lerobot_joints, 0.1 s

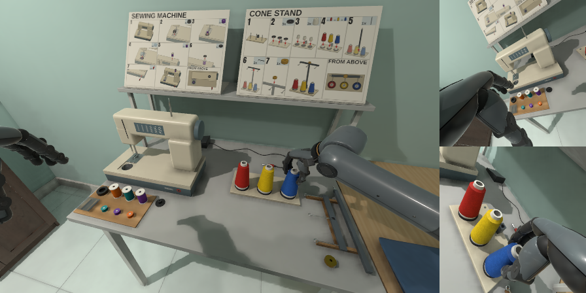R joints 21 74 -18 123 61 -68 32, 564 -288 109, -1 -1 -100, 97 23 -1, 39, tips 16 17 123, 26 73 125, 6 71 124, -13 42 57. L joints -9 83 58 127 -87 99 -145, 359 299 319, 6 -4 -100, -100 -7 -5, 96, tips 17 13 122, 29 -106 123, 6 -107 125, -18 -107 121. Torso joints 534. Base. Head -3 34. Camera 139 -5 528, 83 -4 -56, -5 -100 0
{"right_j1.pos": 21.3, "right_j2.pos": 73.9, "right_j3.pos": -18.0, "right_j4.pos": 122.6, "right_j5.pos": 60.9, "right_j6.pos": -68.3, "right_j7.pos": 31.7, "right_grip.pos": 40, "right_thumb_x.pos": 15.9, "right_thumb_y.pos": 17.3, "right_thumb_z.pos": 123.4, "right_index_x.pos": 25.9, "right_index_y.pos": 73.3, "right_index_z.pos": 124.8, "right_middle_x.pos": 5.6, "right_middle_y.pos": 71.4, "right_middle_z.pos": 124.0, "right_ring_x.pos": -13.5, "right_ring_y.pos": 42.2, "right_ring_z.pos": 56.9, "left_j1.pos": -8.8, "left_j2.pos": 83.3, "left_j3.pos": 57.7, "left_j4.pos": 127.1, "left_j5.pos": -87.0, "left_j6.pos": 99.3, "left_j7.pos": -145.0, "left_grip.pos": 100, "left_thumb_x.pos": 16.8, "left_thumb_y.pos": 12.7, "left_thumb_z.pos": 122.0, "left_index_x.pos": 29.1, "left_index_y.pos": -106.0, "left_index_z.pos": 123.5, "left_middle_x.pos": 5.6, "left_middle_y.pos": -106.9, "left_middle_z.pos": 124.6, "left_ring_x.pos": -18.0, "left_ring_y.pos": -107.0, "left_ring_z.pos": 121.0, "t1.pos": 534.3, "forward.pos": 0.0, "left.pos": 0.0, "turn_left.pos": 0.0, "pan.pos": -3.1, "tilt.pos": 34.0}

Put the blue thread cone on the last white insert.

{"right_j1.pos": 21.3, "right_j2.pos": 73.9, "right_j3.pos": -17.9, "right_j4.pos": 122.6, "right_j5.pos": 60.9, "right_j6.pos": -68.3, "right_j7.pos": 31.7, "right_grip.pos": 43, "right_thumb_x.pos": 15.9, "right_thumb_y.pos": 15.3, "right_thumb_z.pos": 123.4, "right_index_x.pos": 25.9, "right_index_y.pos": 74.7, "right_index_z.pos": 124.7, "right_middle_x.pos": 5.6, "right_middle_y.pos": 72.9, "right_middle_z.pos": 123.9, "right_ring_x.pos": -13.3, "right_ring_y.pos": 41.4, "right_ring_z.pos": 57.5, "left_j1.pos": -8.8, "left_j2.pos": 83.3, "left_j3.pos": 57.8, "left_j4.pos": 127.1, "left_j5.pos": -87.0, "left_j6.pos": 99.3, "left_j7.pos": -145.0, "left_grip.pos": 100, "left_thumb_x.pos": 16.8, "left_thumb_y.pos": 12.6, "left_thumb_z.pos": 122.0, "left_index_x.pos": 29.1, "left_index_y.pos": -106.0, "left_index_z.pos": 123.5, "left_middle_x.pos": 5.6, "left_middle_y.pos": -106.9, "left_middle_z.pos": 124.6, "left_ring_x.pos": -18.0, "left_ring_y.pos": -107.0, "left_ring_z.pos": 121.0, "t1.pos": 534.4, "forward.pos": 0.0, "left.pos": 0.0, "turn_left.pos": 0.0, "pan.pos": -3.1, "tilt.pos": 34.0}
